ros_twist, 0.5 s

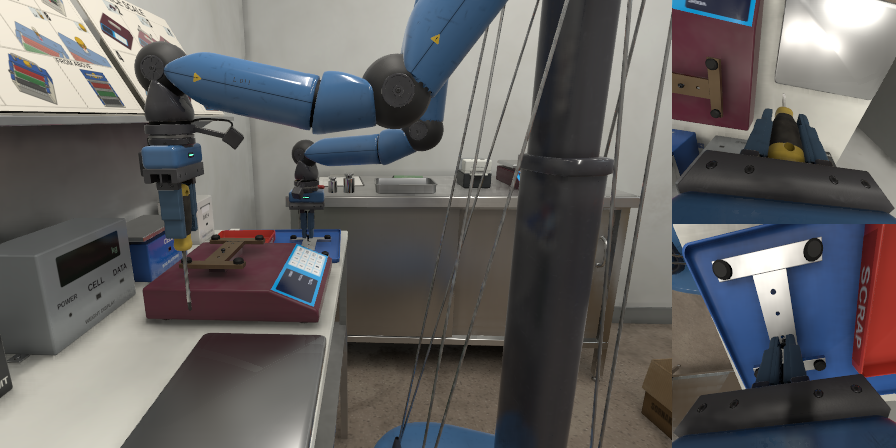R 352 -393 46, 0 0 -100, 98 -19 0, 8. L 592 99 205, 0 0 -100, 24 97 0, 32. Base. Camera 463 740 363, -16 -96 -25, -99 17 -1

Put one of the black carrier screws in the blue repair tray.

right_twist: {linear: {x: -0.002, y: 0.001, z: -0.025}, angular: {x: 0.00, y: 0.00, z: 0.00}}
right_gripper: {position: 0.000}
left_twist: {linear: {x: 0.000, y: 0.000, z: 0.000}, angular: {x: 0.00, y: 0.00, z: 0.00}}
left_gripper: {position: 0.000}
cmd_vel: {linear: {x: 0.000, y: 0.000}, angular: {z: 0.000}}
